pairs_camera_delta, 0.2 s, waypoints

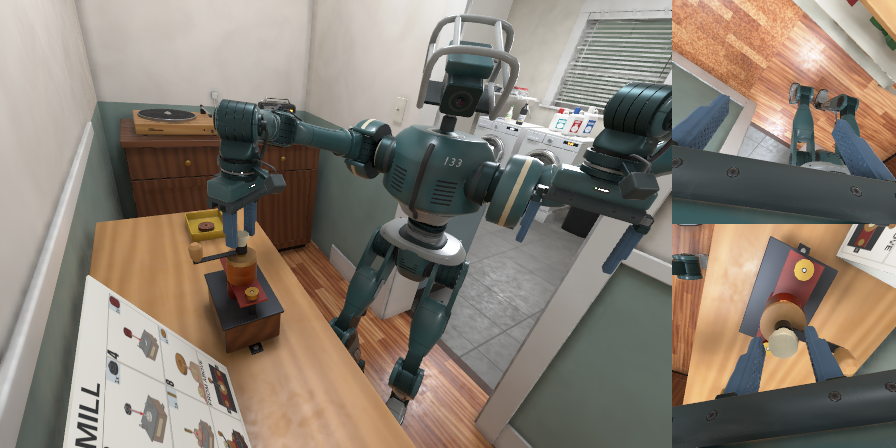R -181 21 577, -14 87 48, -37 40 -84, 43. L 360 39 481, -13 87 47, -82 -36 45, 110. Base. Camera 529, 13 -87 -47

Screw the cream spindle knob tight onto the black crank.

R: position x=+0 y=+0 z=+0 rotation rx=+4.3 ry=-26.4 rz=-14.7 | L: position x=+0 y=+0 z=+0 | base forward=+0 left=+0 turn_left=+0.0
